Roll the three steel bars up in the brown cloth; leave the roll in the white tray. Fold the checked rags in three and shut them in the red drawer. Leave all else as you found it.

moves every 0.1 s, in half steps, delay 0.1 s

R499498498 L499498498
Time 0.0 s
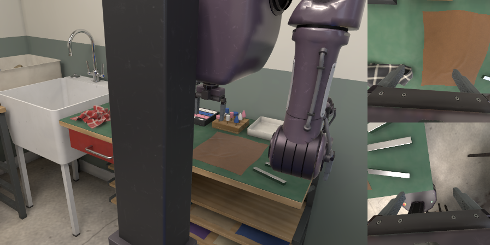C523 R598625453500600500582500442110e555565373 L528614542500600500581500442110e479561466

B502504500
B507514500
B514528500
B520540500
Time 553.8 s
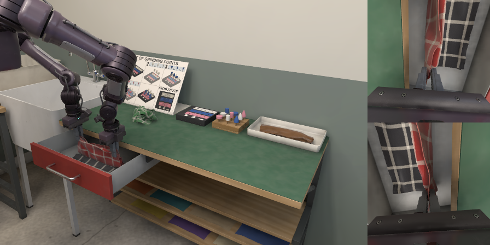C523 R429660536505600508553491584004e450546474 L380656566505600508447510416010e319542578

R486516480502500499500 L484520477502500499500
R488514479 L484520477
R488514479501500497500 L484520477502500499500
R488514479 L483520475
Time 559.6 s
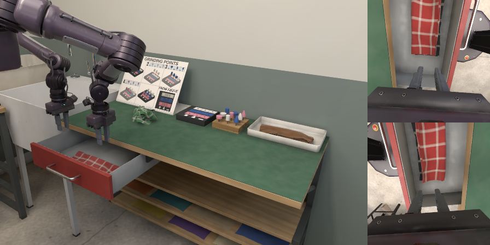C523 R421636521500600501553499585027e459536464 L368636554500600501447501415026e308534583

hold
hold
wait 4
R497500499 L501498497
hold
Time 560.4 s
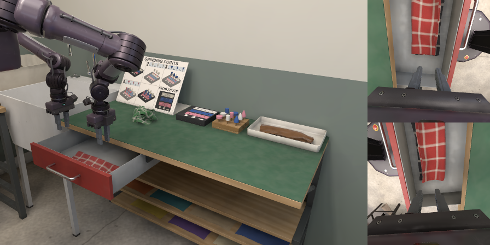C523 R421636521500600500553500585027e459536464 L368636554500600500447500415029e309534583

L499500498
hold
hold
hold
B505498500
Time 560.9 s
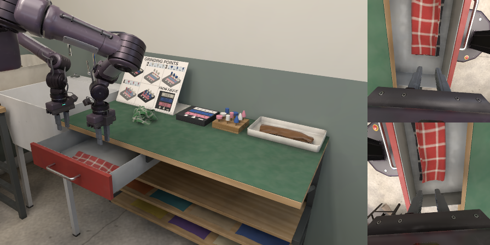C523 R421636521500600500553500585027e459536464 L368636554500600500447500415029e309534583

B514497500
B523495499
R504502503 B531493499
B538492499
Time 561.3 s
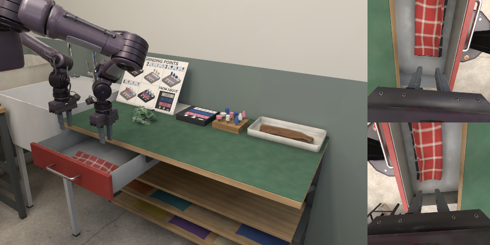C523 R426636525500600501553499585027e466536471 L373636558500600501447501415029e316534589

B543491499
B544491499
B543491500
B540492499
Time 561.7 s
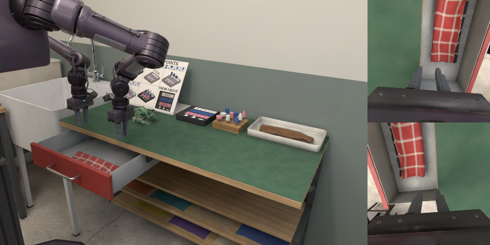C523 R440636537500600500554500584027e477536480 L387636570500600500447500415029e327534599

B535492499
B528494499
R496498497500500500500 B519496500
B510498500
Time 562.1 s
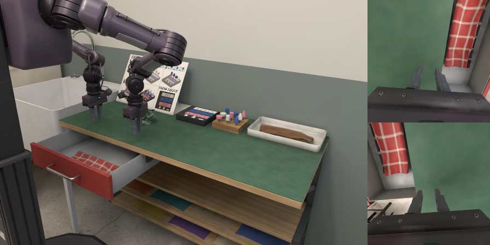C523 R452636547500600500554500584027e489536490 L399636581500600500446500416029e339534610

hold
hold
hold
hold
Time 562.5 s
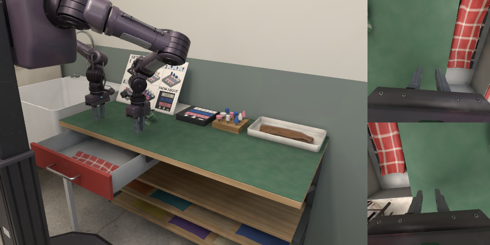C523 R453636548500600500554500584027e491536492 L401636582500600501446501416029e341534612

hold
hold
L499498498
hold
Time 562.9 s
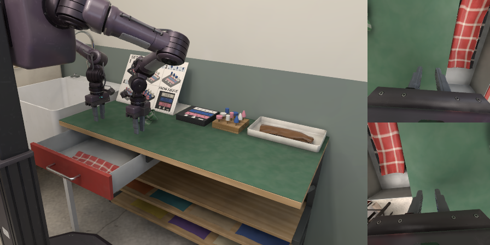C523 R454636549500600500554500584027e491536492 L401636582500600500446500416029e341534612

hold
hold
R500498509 L505498506
R502498521 L516498514
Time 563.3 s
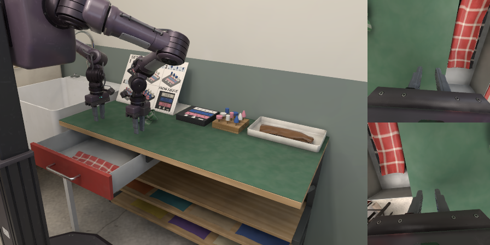C523 R453636549500600500554500584027e491536492 L401636582500600500446500416029e341534612

R504498536501502502500 L528498524499502498500
R506498548502502504503 L536498533498502496500
R506498562504502503500 L545496542498502496500
R507498568503504501504 L550496547498504496503
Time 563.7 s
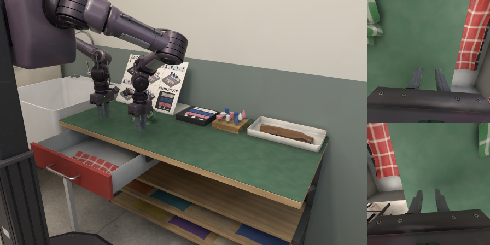C523 R455636558498600501555500584027e488537499 L408636588502600499446500416029e345533612

R509496572501504502500 L553496548498504496500
R509496572502502504500 L553496549496504497504
R508496570504502503500 L553494549
R508496570504504503500 L553494548498502496500e546492489
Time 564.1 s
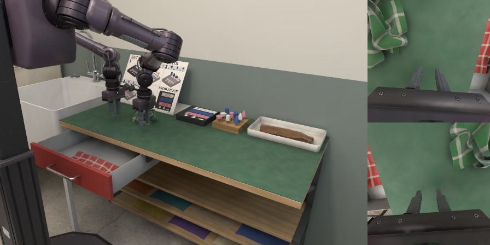C523 R457636572496600502556500583031e485537508 L418635598503600497443500418033e351533611

R509496563 L547496541e545490487
R506498553501502502503 L538496537501502497500
R503498538 L529496528501502497500
R503496523502502499500 L517496516499502498500
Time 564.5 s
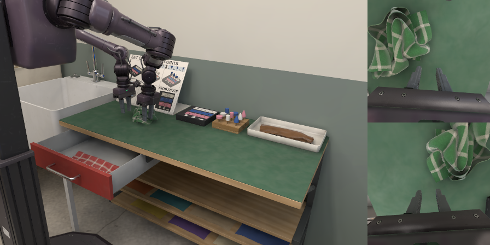C523 R458636587494600503558501581031e478537518 L429635608505600496442500419033e360531608

R500496509 L507498505
L500498500
hold
hold
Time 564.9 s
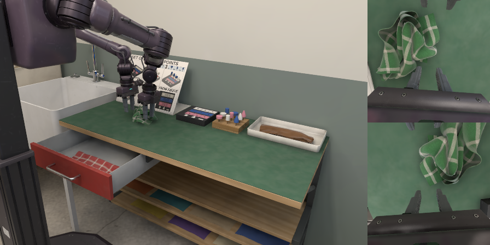C523 R459635590495600504559500581034e476537521 L432635611506600496441500419033e362531607

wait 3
R499498498
hold
hold
L496498500497496499500
L496496502495492498500
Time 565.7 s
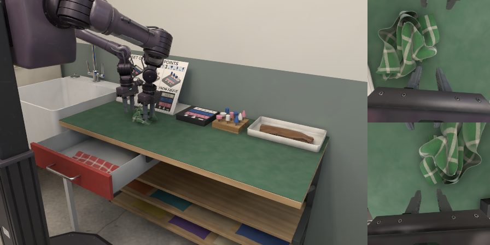C523 R459635590495600504559500581034e476537521 L432634611506600495441500419033e362531607

L496496506492486497500
L495494507487482497500
L494494510483478497500
L496492511483474497500
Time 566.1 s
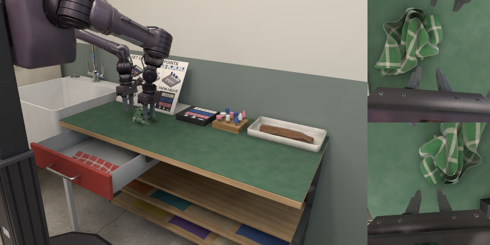C523 R459635590495600504559500581034e476537521 L431634613509599488451494413033e360532608

L495492512483472497500
L495492512480472496497
L495492512480474496500
L495492512482474495500
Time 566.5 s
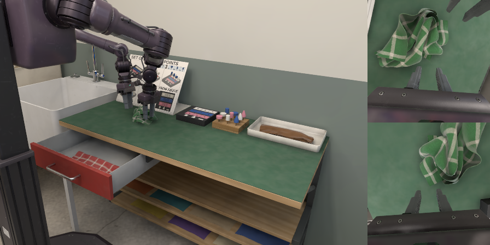C523 R459635590495600504559500581034e476537521 L431632616515596477470482406033e357533608

L495492512482472495500
L495492513482472495500
L495490513482474495500
L495490513481474498500
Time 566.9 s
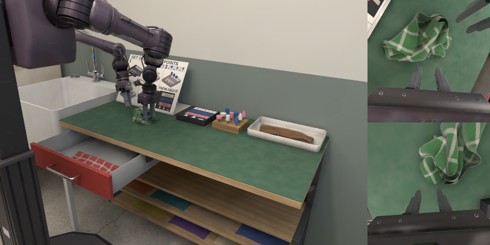C523 R459635590495600504559500581034e476537521 L430631619524592468489469405030e354535609

L497490513481474498500
L498490510482472495500
L495492512482472495500
L496494511480474496500
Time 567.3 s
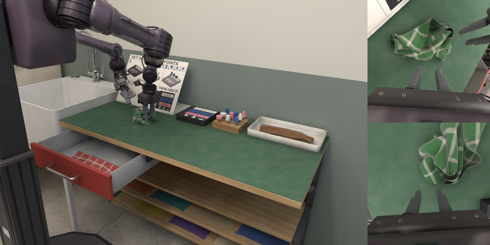C523 R459635590495600504559500581034e476537521 L430629623534586461508456411030e352537608

L504496512482474495500
L507498510482472495500
L508502507483472497500
L510504506483474497500
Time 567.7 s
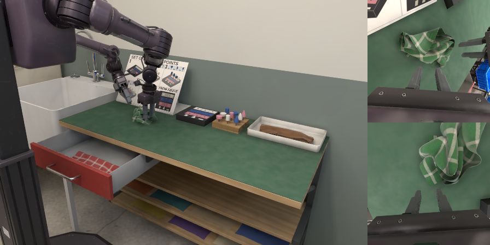C523 R459635590495600504559500581034e476537521 L431629626545578457524443421030e353539607

L511504508480474496500e539504481
L512504507480472496500e540506482
L513502509482472495500e539508479
L512504507482472495500
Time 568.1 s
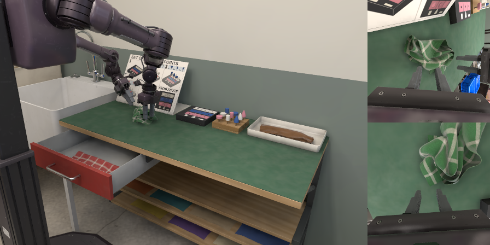C523 R459635590495600504559500581034e476537520 L434631629556571456537432437030e359541604

L510504506483474497500
L510502506483474497500e501512493
L508502507482472495500e487514497
L507504510482472495500e489514496
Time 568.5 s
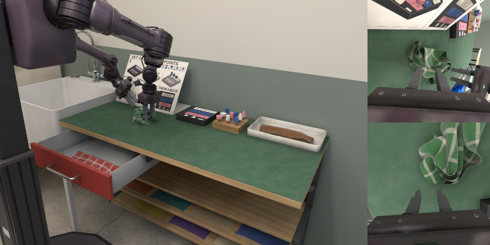C523 R459635590495600504559500581034e476537520 L437633632566563460546423456030e363543601

L508504507485476496500e493514495
L509502505487480497500e492512497
L506498504490484498500e494510496
L502498499493490499500
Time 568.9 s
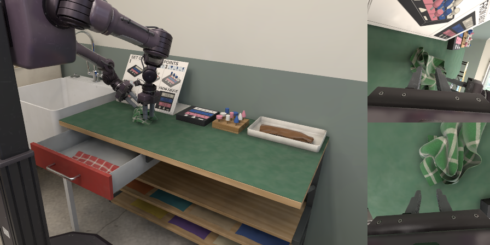C523 R459635590495600504559500581034e476537520 L439634635574557465551418474030e359546601

L498498496497494499500
hold
hold
hold
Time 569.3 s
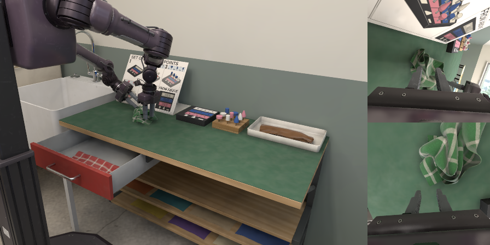C523 R459635590495600504559500581034e476537520 L440635636576556466551417477030e359547600

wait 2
L498494492
L500496491
L504500489e504502496
L505500488e504502496
